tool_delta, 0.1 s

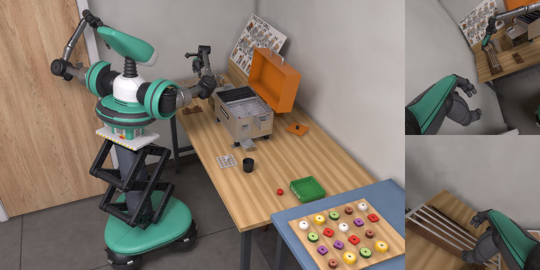R -72 1104 2221, 0 100 -1, -33 1 94, 64, tips 15 8 125, 24 86 126, 7 86 125, -10 40 66, -21 39 59. L -550 863 2123, 0 100 0, -81 0 -58, 35, tips 15 -22 124, 24 -72 126, 6 -72 125, -10 -41 66, -22 -39 60. Base. Camera 1265, -2 58 81, 100 4 0

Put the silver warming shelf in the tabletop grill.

R500502509499499500499t500500500i500500500m500500500r500500500l500500500 L501500500500500500501t500501500i500500500m500500500r500500499l500500500 B500500500
